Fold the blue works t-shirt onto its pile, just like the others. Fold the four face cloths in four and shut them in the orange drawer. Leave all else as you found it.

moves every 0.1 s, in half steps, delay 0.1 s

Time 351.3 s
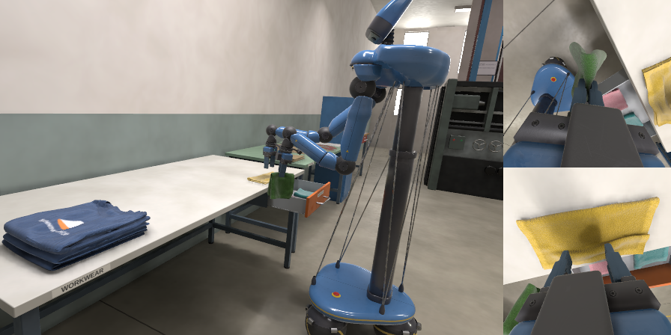C512 R537600733500600501556500583060e616541721 L548595657490599506472491596008e620567620

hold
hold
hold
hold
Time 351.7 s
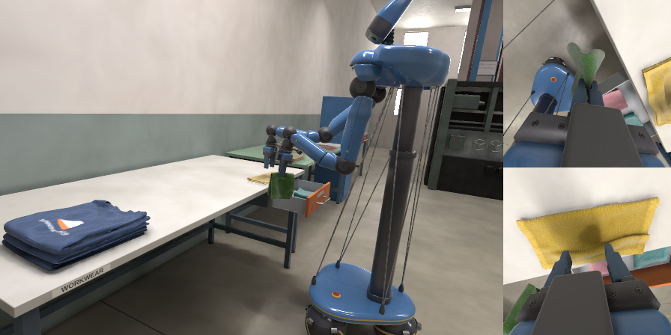C512 R537600733500600501556500583060e616541721 L548595657490599506472491596008e620567620

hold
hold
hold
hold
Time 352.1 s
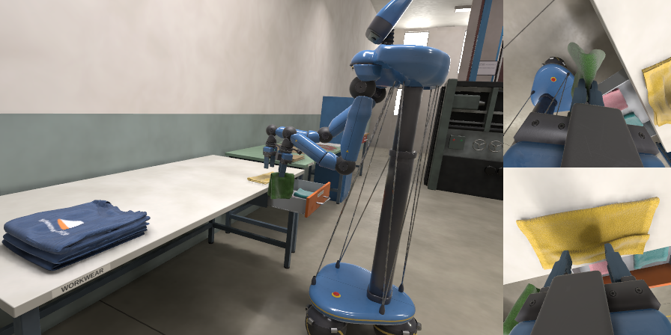C512 R537600733500600501556500583060e616541721 L548595657490599506472491596008e620567620

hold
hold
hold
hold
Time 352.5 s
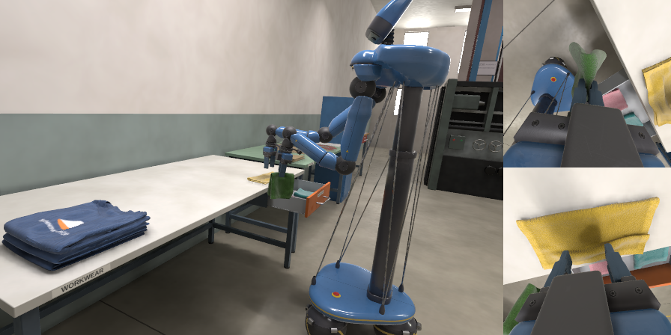C512 R537600733500600501556500583060e616541721 L548595657490599506472491596008e620567620

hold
L512524461
L519540441
L494506522
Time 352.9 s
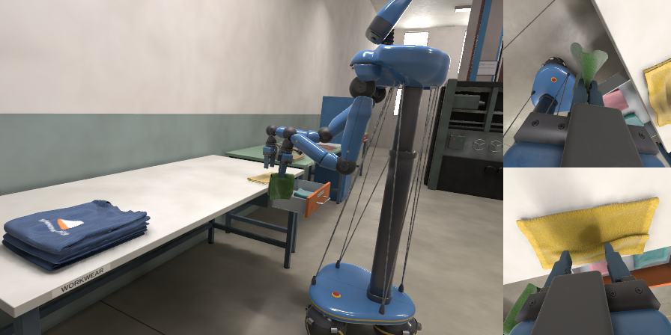C512 R537600733500600500556500583060e616541721 L549597654490599506472491596008e622567619

L468466602
L492492525
L526532420
L508506477
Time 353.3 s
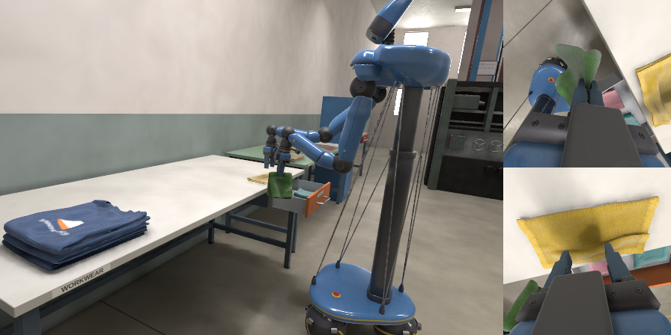C512 R537600733500600501556500583060e616541721 L547597660490599505472492596008e619567621

L476462585
L485474558
L508508475
L513508455
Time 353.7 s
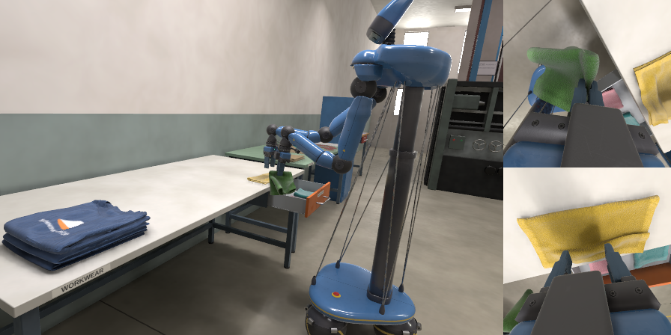C512 R537599733500600501556499583060e616541720 L546595663490599505472492596008e617567623

L509488479
L505486495
L500494500
hold
